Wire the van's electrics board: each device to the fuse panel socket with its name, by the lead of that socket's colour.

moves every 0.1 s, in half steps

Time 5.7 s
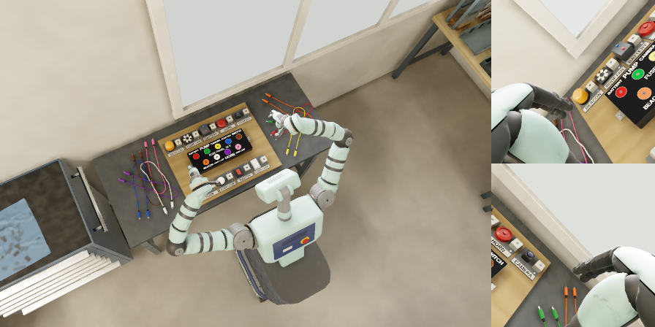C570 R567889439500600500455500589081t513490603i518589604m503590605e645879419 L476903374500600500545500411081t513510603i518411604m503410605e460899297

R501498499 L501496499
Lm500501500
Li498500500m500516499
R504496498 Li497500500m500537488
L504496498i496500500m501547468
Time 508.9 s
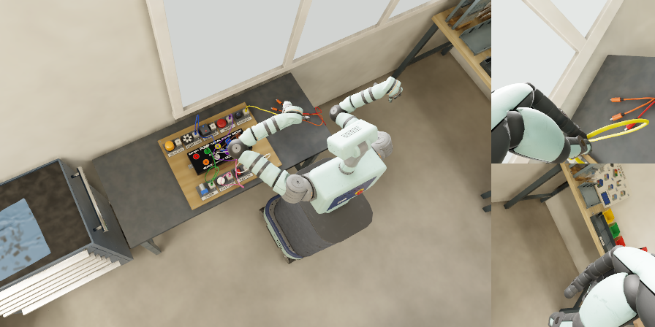C570 R726908491516597480579500561011t513523604i513555605m505537562e654917470 L582901460501600500513500401000t513466605i514458605m505462553e523880402

hold
hold
hold
hold
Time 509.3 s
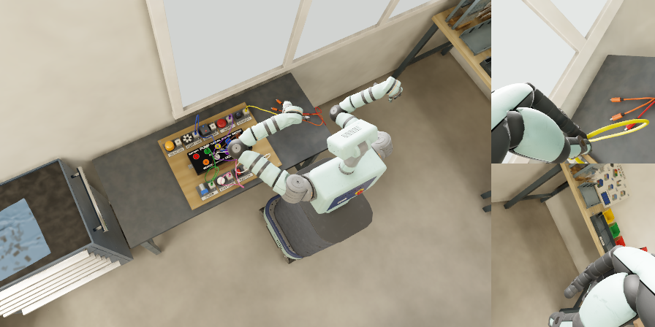C570 R726908491516597480579500561011t513523604i513555605m505537562e654917470 L582901460501600500513500401000t513466605i514458605m505462553e523880402

hold
hold
hold
L510506495
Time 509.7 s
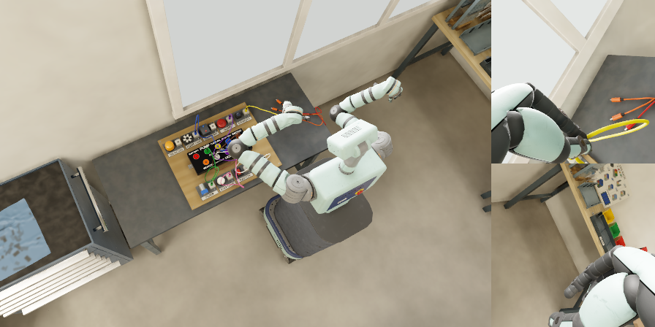C570 R726908491516597480579500561011t513523604i513555605m505537562e654917470 L582901460501600500513500401000t513466605i514458605m505462553e523880402

L520518493
L532532494e515526519
L542544495e522534526
L545552495e527534527
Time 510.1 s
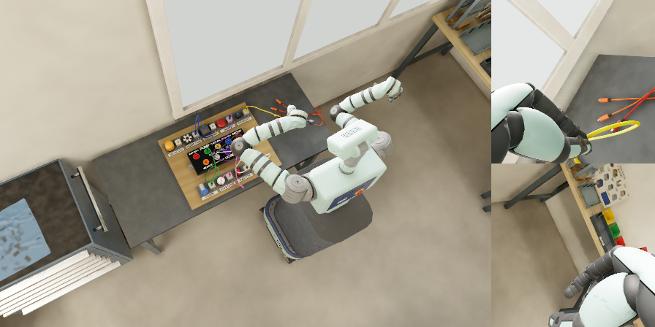C570 R726908491516597480579500561011t513523604i513555605m505537562e654917470 L590910459500600500513500401000t513466605i514458605m505462553e526884406

L546554494e525536526
L545554495e531540525
L544554496
L541556499
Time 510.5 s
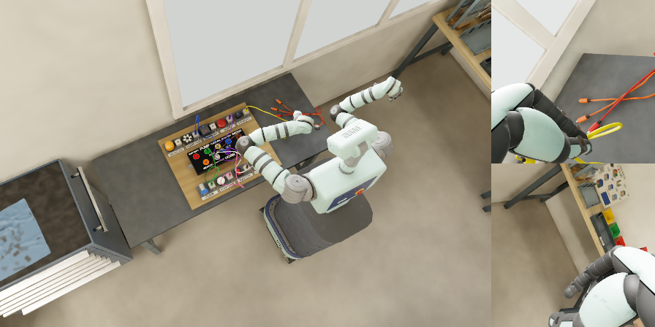C570 R726908491516597480579500561011t513523604i513555605m505537562e654917470 L600923459500600500513500401000t513466605i514458605m505462553e532892411

L540558501
L537560501
L534560504
L533562503499500501500
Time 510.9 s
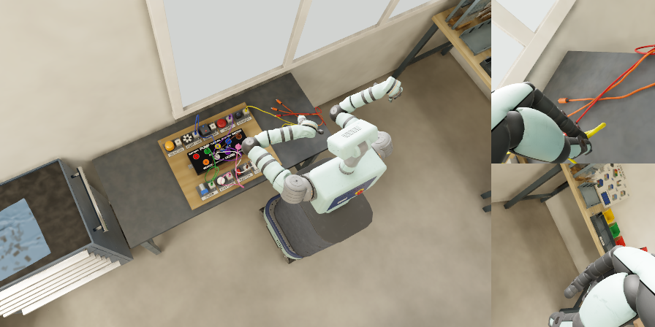C570 R726908491516597480579500561011t513523604i513555605m505537562e654917470 L608937460500600500513500401000t513466605i514458605m505462553e539902414

L531562501
L528560501e527552494
L526556502e524548492
L520544499e518534495
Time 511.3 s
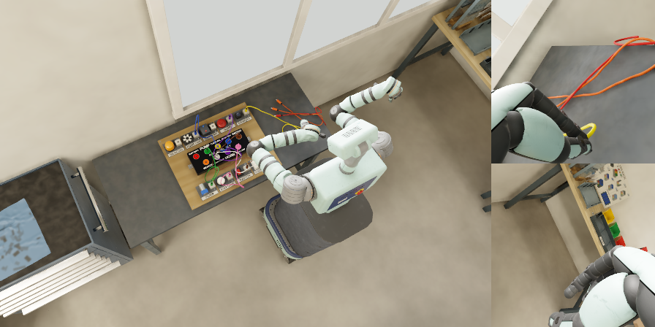C570 R726908491516597480579500561011t513523604i513555605m505537562e654917470 L614950461499600499514499401000t513466605i514458605m505462553e546912414

L515534498
L513528498
L510524498
L507516498
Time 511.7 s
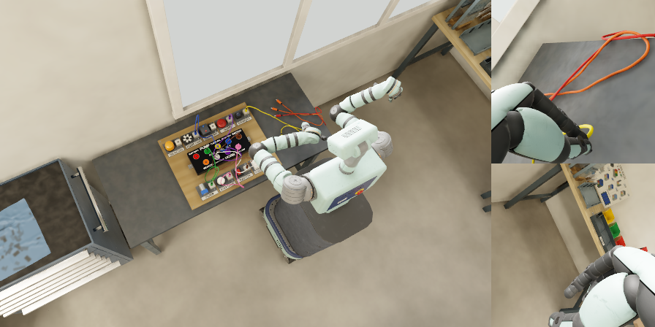C570 R726908491516597480579500561011t513523604i513555605m505537562e654917470 L617957461499600499513500401000t513466605i514458605m505462553e549917414

L504510498
hold
hold
hold
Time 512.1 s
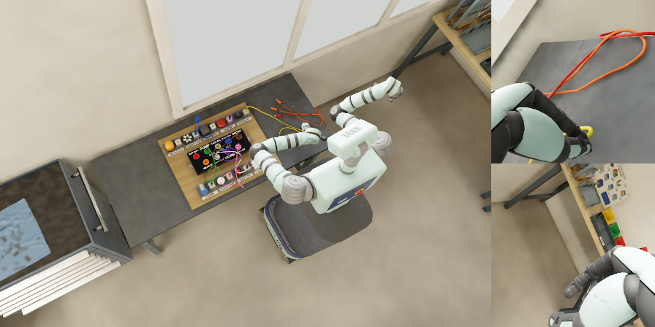C570 R726908491516597480579500561011t513523604i513555605m505537562e654917470 L617958461499600500513500401000t513466605i514458605m505462553e550918413

hold
hold
hold
hold
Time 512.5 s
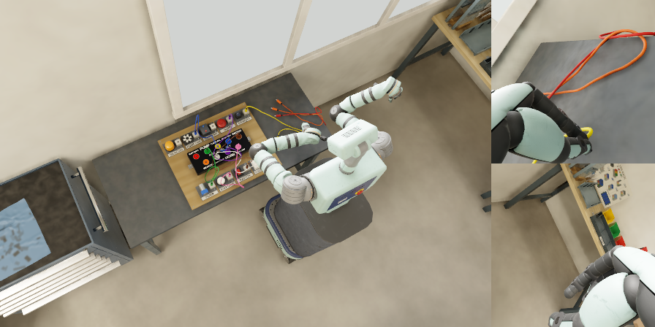C570 R726908491516597480579500561011t513523604i513555605m505537562e654917470 L617958461500600500513500401000t513466605i514458605m505462553e549918413

Lt501490496i502509496m500500502
Lt501501499i500497500m500501506
Lt500510500i498487501m500501507
Lt500511500i498486500m500500505
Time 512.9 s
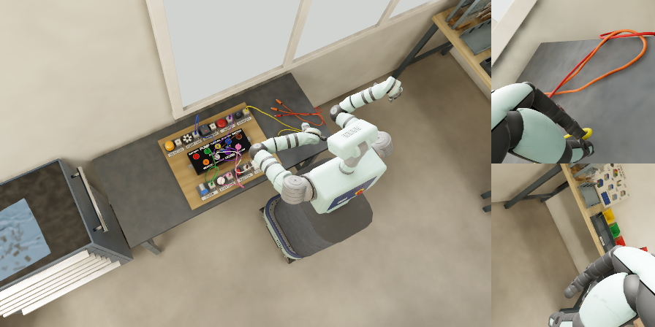C570 R726908491516597480579500561011t513523604i513555605m505537562e654917470 L617958461500600500513500401001t513471605i513451606m505464559e549918413

Lt499511500i498487499m500500502
Lt499505500i499495500m500500502
Lt500501500i500499500m500500502
Lt500499500
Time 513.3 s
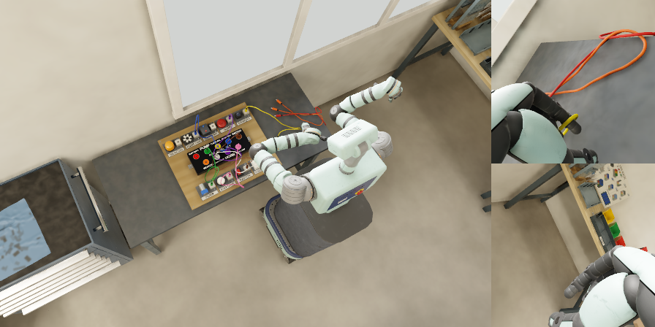C570 R726908491516597480579500561011t513523604i513555605m505537562e654917470 L617958461500600500513500401012t513478605i513443605m505463561e549918413

Lm500500502
L500496497m500500501
L500488497
L500476497
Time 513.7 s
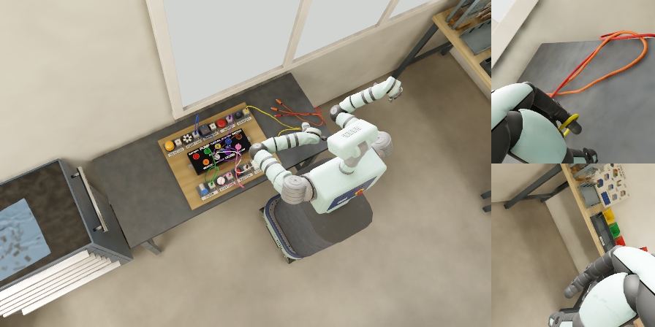C570 R726908491516597480579500561011t513523604i513555605m505537562e654917470 L617957461500600500513500401011t513477605i513444605m505464562e549917414

L494462497502500504500
L490448496500498508500
L483444495495494520500
L476446494493490531500e518436540
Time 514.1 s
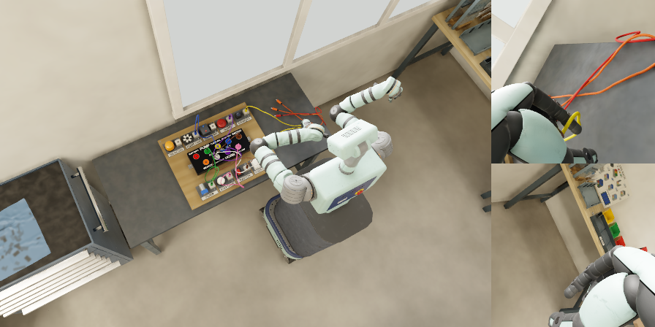C570 R726908491516597480579500561011t513523604i513555605m505537562e654917470 L614946460489599498516500401011t513477605i513444605m505464562e550911417

L474452493493490534500e518424540
L474460493495492533500e516414536
L477470493497494524500e511422526
L483478495498494514500e506442517
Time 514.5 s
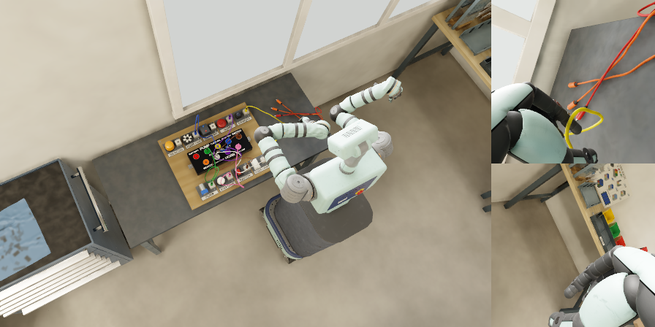C570 R727909491516597480579500561011t513523604i513555605m505537562e654917470 L608939459470595494522501402011t513477605i513444605m505464562e553894425

L490486496497496506500
hold
hold
hold
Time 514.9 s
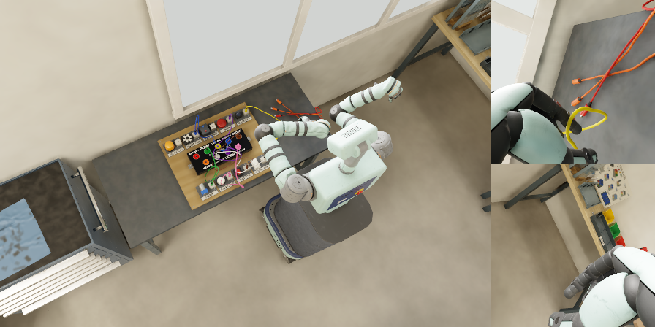C570 R726908491516597480579500561011t513523604i513555605m505537562e654917471 L607938459467594492523500403011t513477605i513444605m505464562e554889426

L491498495
L480498492500498503500
L466500490499490507500e489472498
L456502489495478512500e499440504
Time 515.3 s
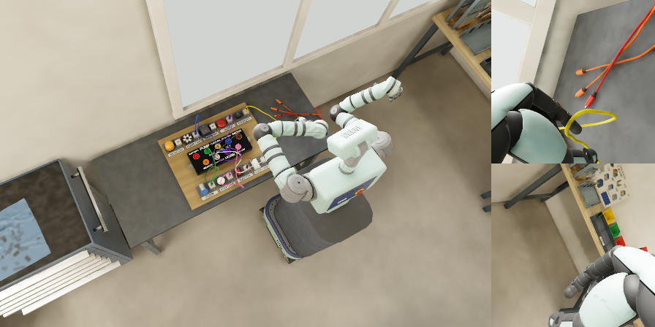C570 R726908491516597480579500561011t513523604i513555605m505537562e654917471 L601939458464593490529500404011t513477605i513444605m505464562e551887425

L454506491492464517500e525418514
L454512491491454522500e548424519
L457518494487450523500e555440517
L459524495484450521500e556468516
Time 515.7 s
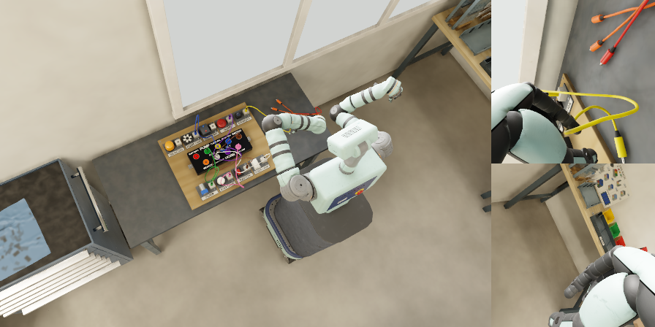C570 R727908491516597480579500561011t513523604i513555605m505537562e654917471 L591943456457584468560500420011t513477605i513444605m505464562e560870429

L462530495483452519500e549498515
L464534495482452516500e542520514
L469534496482456514500e537530512
L476530497485464511500e532534510
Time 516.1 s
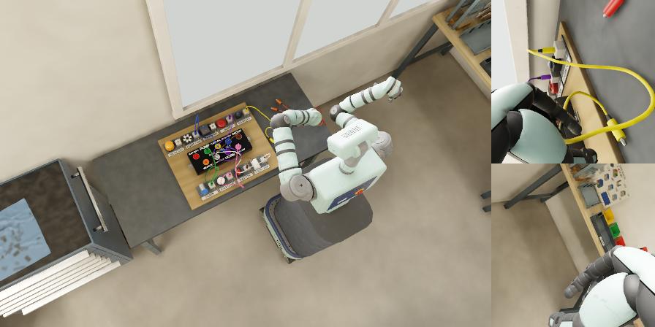C570 R726909491516597480579500561011t513523604i513555605m505537562e654917470 L584950455463573443584500446011t513477605i513444605m505464562e570872431

L484524497490474508500
L490514496493484505500
L494506497
L497500497
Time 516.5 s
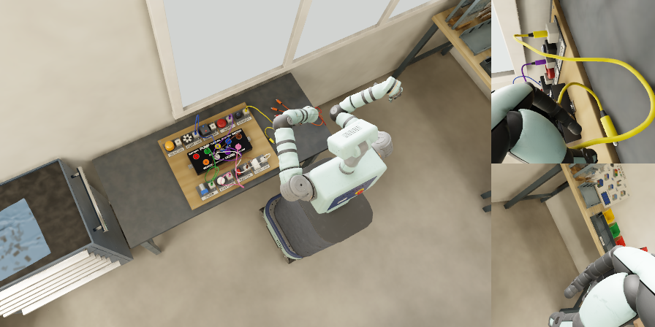C570 R727908491516597480579500561011t513523604i513555605m505537562e654917470 L582953455467569436589500455011t513477605i513444605m505464562e573877432

hold
hold
Lt500503500i500497500
Lt500509500i500491500
Lt500512500i500488500
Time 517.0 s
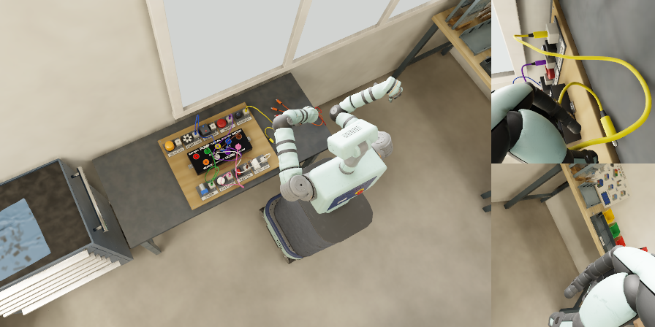C570 R727909491516597480579500561011t513523604i513555605m505537562e654917470 L582953455467569436589500454015t513480605i513441605m505463562e573877432

Li500491500
hold
hold
hold
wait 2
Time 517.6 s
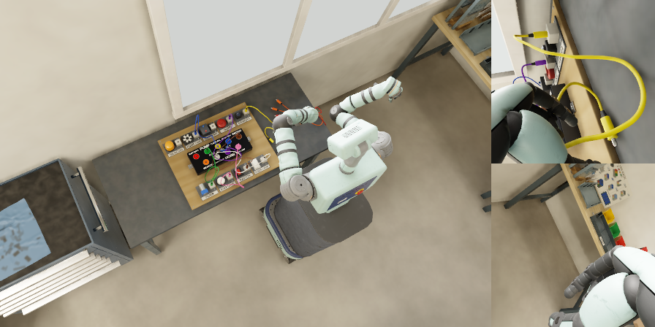C570 R727908491516597480579500561011t513523604i513555605m505537562e654917470 L582953455467569436589500454029t513489605i513432605m505463562e573877432

L501492501
L503486508
L505478515
L508472521
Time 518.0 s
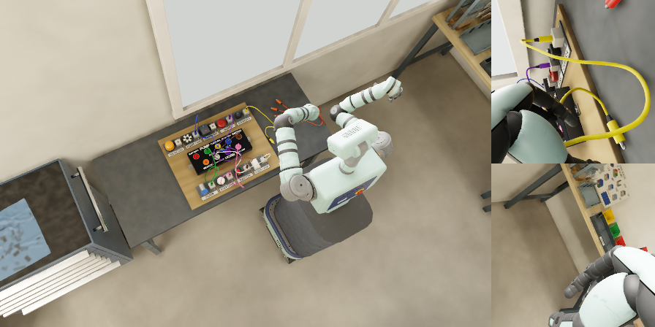C570 R726908491516597480579500561011t513523604i513555605m505537562e654917470 L583951457467569436589500454029t513489605i513432605m505463562e575875432

L508468524e527482503
L508464524
L508462524500500500500
L507460522
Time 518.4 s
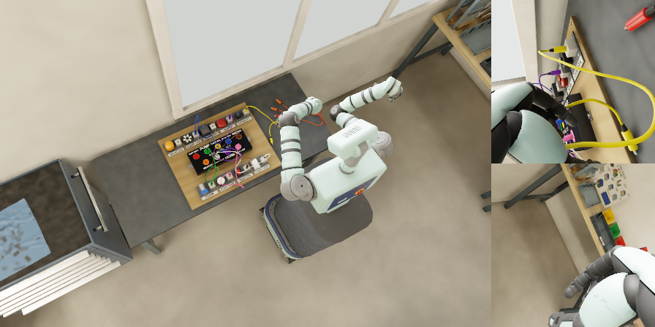C570 R727909491516597480579500561011t513523604i513555605m505537562e654917471 L585943464467569436589500454029t513489605i513432605m505463562e580871433

L505460518
L505460518
L504464517
L504468514
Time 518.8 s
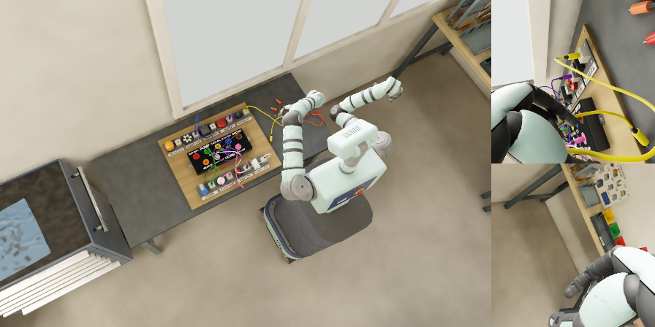C570 R727908491516597480579500561011t513523604i513555605m505537562e654917470 L586935468467569436589500454029t513489605i513432605m505463562e583867432

L502476507
L500484503
L500490500
hold
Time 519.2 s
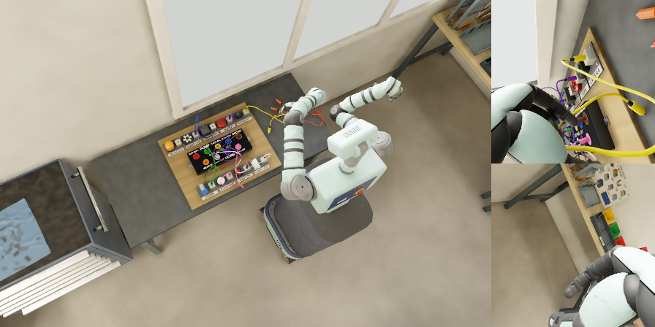C570 R727908491516597480579500561011t513523604i513555605m505537562e654917470 L587932470467569436589500454029t513489605i513432605m505463562e584866432

hold
hold
hold
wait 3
Lm499502501
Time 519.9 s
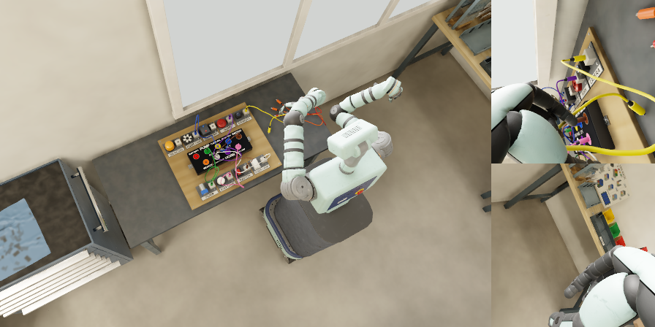C570 R727908491516597480579500561011t513523604i513555605m505537562e654917470 L587932470467569436589500454029t513489605i513432605m505464562e584866432

Lm499499504
hold
Lm500499504
Lm500498504
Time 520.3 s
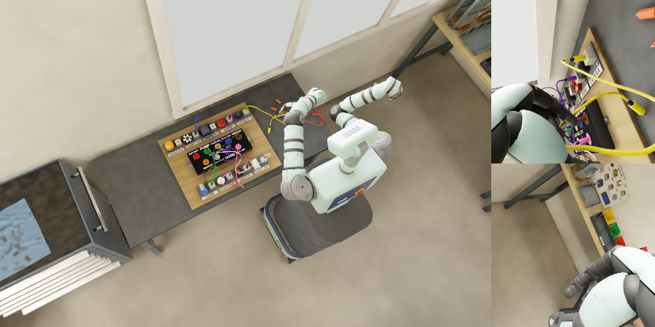C570 R727908491516597480579500561011t513523604i513555605m505537562e654917470 L587932470467569436589500454029t513490605i513432605m505463567e584866432

Lm500498504
Lm500498504
Lm500498504
Lm500498504
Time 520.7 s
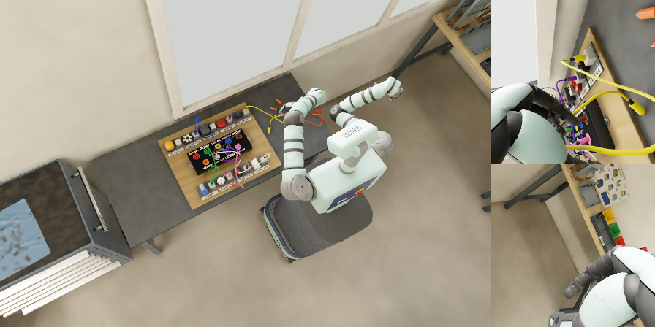C570 R727908491516597480579500561011t513523604i513555605m505537562e654917470 L587932470467569436589500454031t513490605i513432605m505461572e584866432

Lm500498504
Lm500497504
Lm500497504
Lm500497504
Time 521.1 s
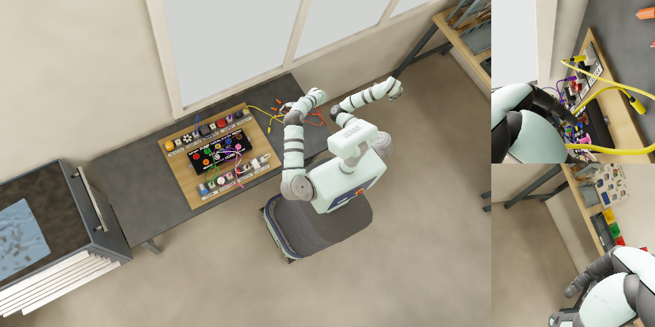C570 R727908491516597480579500561011t513523604i513555605m505537562e654917470 L587932470467569436589500454032t513490605i513432605m505457577e584866432

Lm499497504
Lm500497504
Lm500496504
Lm500496504
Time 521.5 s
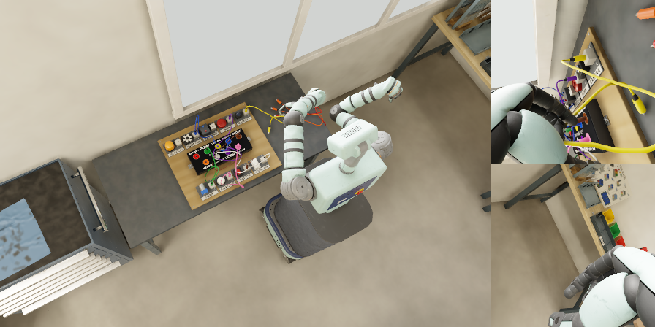C570 R727908491516597480579500561011t513523604i513555605m505537562e654917470 L587932470467569436589500454034t513490605i513432605m504454581e584866432

Lm500496504
Lm500496503
Lm500496503
Lm500496503
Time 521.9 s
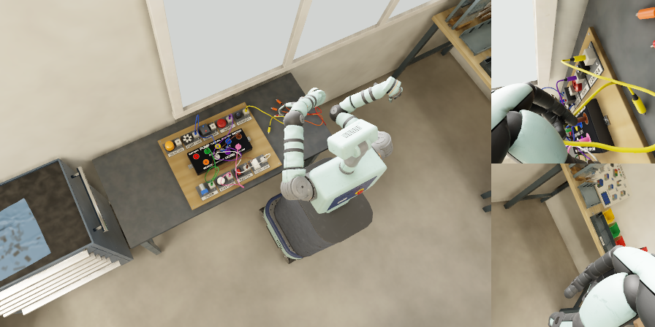C570 R727908491516597480579500561011t513523604i513555605m505537562e654917470 L587932470467569436589500454037t513490605i513432605m504449586e584866432

Lt500502500i500497501m500496503
Lt500508501i501491501m500491509
Lt500515500i503485500m500482513
Lt500518499i503485499m500469515
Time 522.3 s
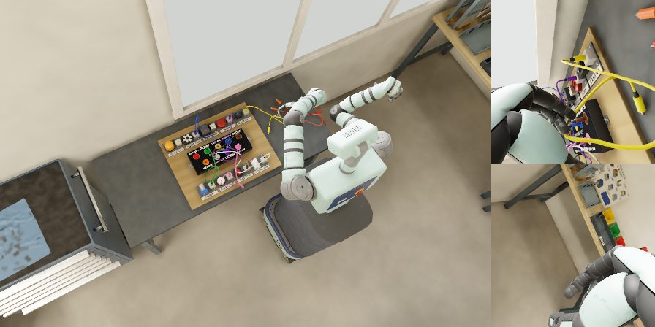C570 R727908491516597480579500561011t513523604i513555605m505537562e654917470 L587932470467569436589500454061t513500605i515419606m504435599e584866432

Lt500513498i502489498m500471509
Li502494498
hold
Li501499500
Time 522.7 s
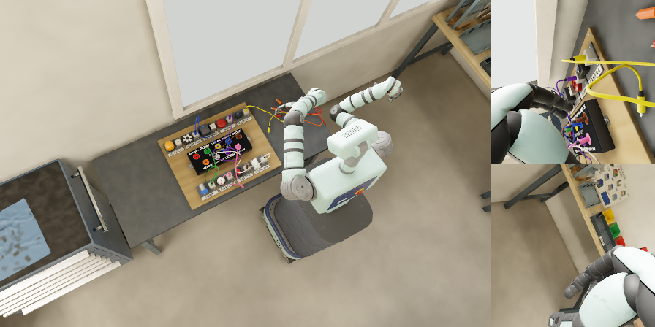C570 R727908491516597480579500561011t513523604i513555605m505537562e654917470 L587932470467569436589500454081t512510603i517411604m504410605e584866432

hold
hold
hold
hold
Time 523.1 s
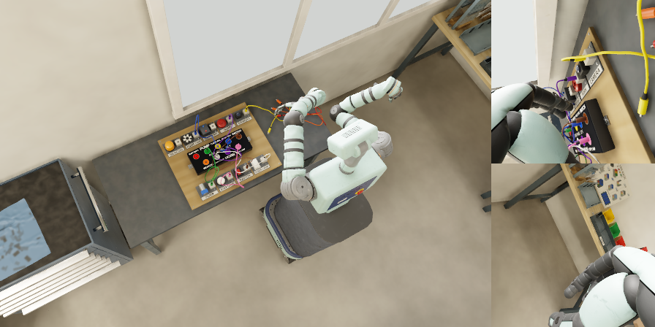C570 R727908491516597480579500561011t513523604i513555605m505537562e654917470 L587932470467569436589500454081t512510603i518411604m504410605e584866432

hold
hold
hold
hold
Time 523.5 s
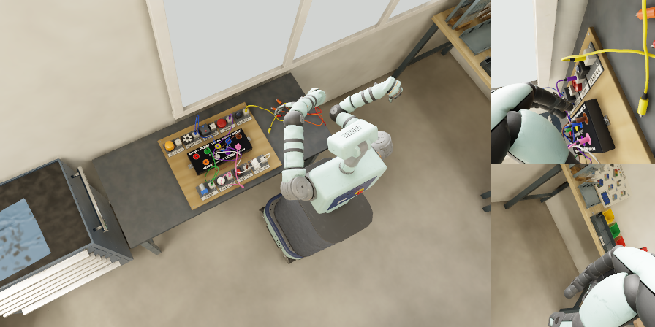C570 R727908491516597480579500561011t513523604i513555605m505537562e654917470 L587932470467569436589500454081t512510603i518411604m504410605e584866432

hold
hold
hold
Lm500501500
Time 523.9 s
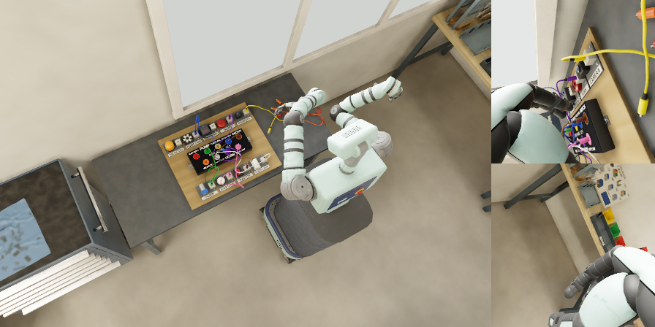C570 R727908491516597480579500561011t513523604i513555605m505537562e654917470 L587932470467569436589500454081t512510603i518411604m504410605e584866432

Li499500500m499511501
Li497500500m500537490
Li496500500m501549470
Li496500500m502536462
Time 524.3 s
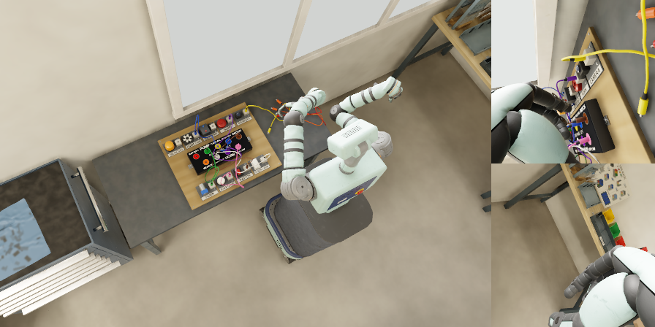C570 R727908491516597480579500561011t513523604i513555605m505537562e654917470 L587932470467569436589500454065t512510603i514411604m504455586e584866432

Lm501516471
Lm501504487
Lm500502494
Lm500501496
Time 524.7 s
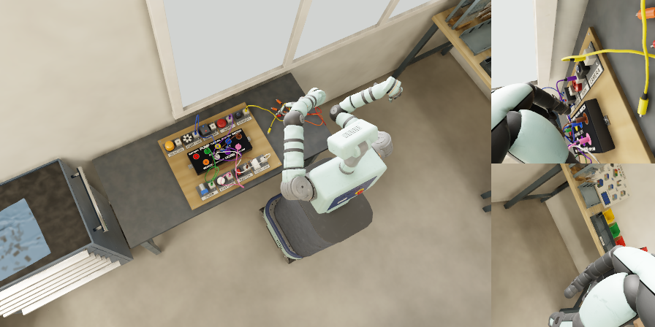C570 R727908491516597480579500561011t513523604i513555605m505537562e654917470 L587932470467569436589500454060t512510603i513413604m505463564e584866432

L493492496t500496501i500505501
L481484497500498500500t500490501i500511501
L463486493501494499500t500488501i500512501
L439502490501492499500t500487500i500508499e446506497
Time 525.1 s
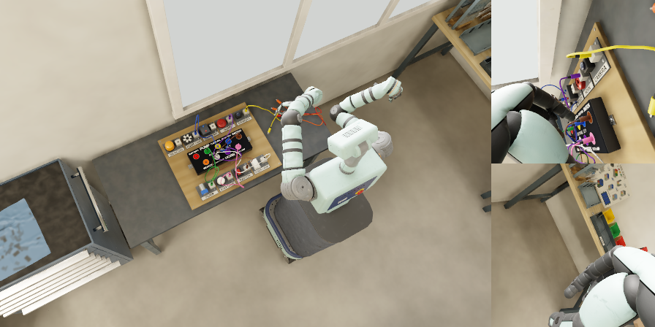C570 R727909491516597480579500561011t513523604i513555605m505537562e654917470 L581931469469570435590500457043t513500605i513425606m505464563e581864432

L432528492503492500500t500489500i500508499e442530499
L450562495501490501500t500489500i500509500
L471580496500490500500t500488500i500512500
L490578496503494500500t500490500i500512500
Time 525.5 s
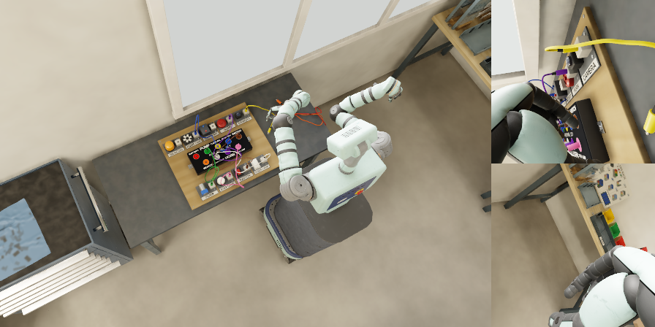C570 R726908491516597480579500561011t513523604i513555605m505537562e654917471 L571945469474570433593500464023t513486605i513437606m505464563e573874432

L498562496503496500500t500491500i500506500
L498544496t500493500i500506500
L498526496t500498499i500505499
Lt500500499i500503500
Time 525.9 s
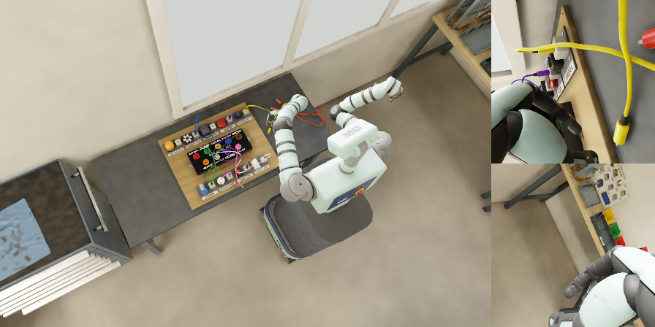C570 R727908491516597480579500561011t513523604i513555605m505537562e654917471 L571954468475570433594500465013t513479604i513444605m505464562e574883432

Lt500499500i500502500
L500496497t501493499i501506499m500500499
Lt500498501i500501500m500499500
L500502497i500499500
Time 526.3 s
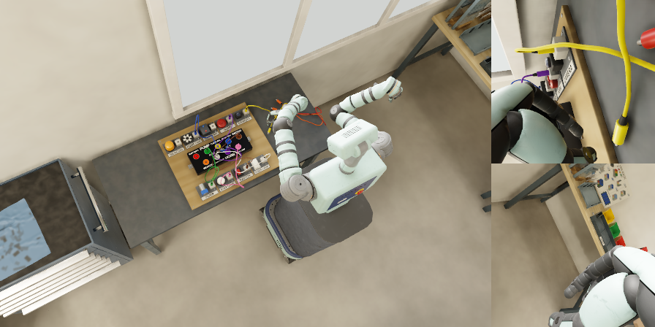C570 R727909491516597480579500561011t513523604i513555605m505537562e654917471 L571954469475570434594500465008t513476604i513447605m505463562e574883432

L500512497499500501500
L500526497
L500538497497500500500m500501500
L501540496497502500500
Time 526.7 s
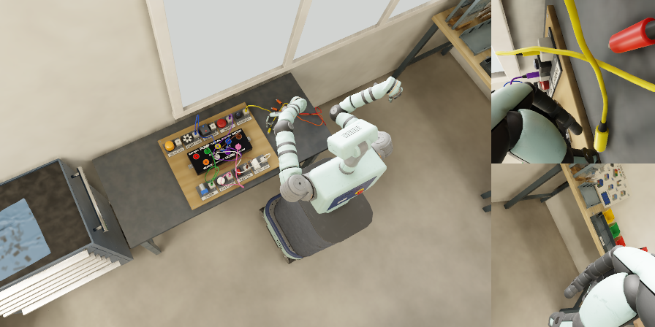C570 R727909491516597480579500561011t513523604i513555605m505537562e654917471 L571962469474569432594500465011t513477605i513445605m505463563e577890432

L501530496e510544492
L498518496e503534494
L498510496e501524496
Le503516497
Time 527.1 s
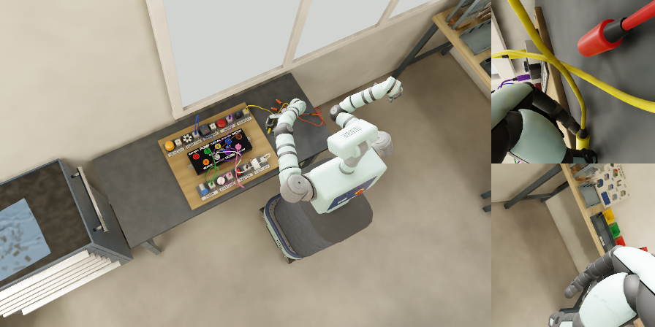C570 R727908491516597480579500561011t513523604i513555605m505537562e654917470 L572966469474569432593500464010t512477605i513445605m505464562e578897431

Lt501500499i500499500
hold
Lt501499499
hold
Lt501496500i500504500
hold
